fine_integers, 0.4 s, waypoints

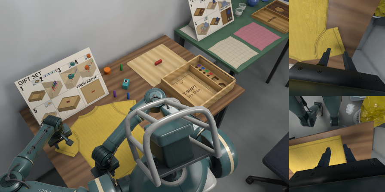R 235 165 79, 1 0 -100, -24 97 -1, 40. L 498 303 62, 11 2 -99, -22 97 0, 40. Base. Camera -240 226 1172, 58 -29 -76, -44 -90 1
23525,16477,7924,-3836,31118,-67,4006,49823,30327,6192,-3416,30061,176,4008,0,0,0

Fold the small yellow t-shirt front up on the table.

22928,17655,5600,-3824,31124,-40,4006,49891,30910,5313,-3547,30046,184,4008,-13,-7,0
